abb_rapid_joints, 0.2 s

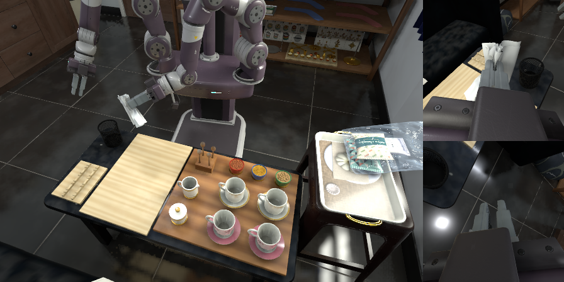R joints 70 6 18 132 -82 -26 -20, 271 -479 225, 55 -23 -80, 46 -71 52, 15. L joints -53 10 41 116 -5 -59 -20, 338 -206 256, 52 -80 -30, -84 -41 -35, 3. Torso joints 364. Base. Camera 989 219 822, -67 -14 -73, -19 98 -1
T_ROB_R: MoveAbsJ [69.6,6.1,17.9,132.4,-82.4,-25.8,-20.3], vmax, fine, tool0;
T_ROB_R: g_MoveTo 14.6;
T_ROB_L: MoveAbsJ [-53.0,10.2,40.8,115.7,-4.6,-58.9,-20.3], vmax, fine, tool0;
T_ROB_L: g_MoveTo 3.4;
Set_torso [364.4];
Set_base [0.0,0.0,0.0];

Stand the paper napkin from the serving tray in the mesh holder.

T_ROB_R: MoveAbsJ [69.6,6.2,17.9,132.4,-82.4,-25.9,-20.3], vmax, fine, tool0;
T_ROB_L: MoveAbsJ [-50.9,17.9,39.9,106.5,-21.8,-62.3,-11.8], vmax, fine, tool0;
T_ROB_L: g_MoveTo 2.7;
Set_base [0.0,0.1,0.0];
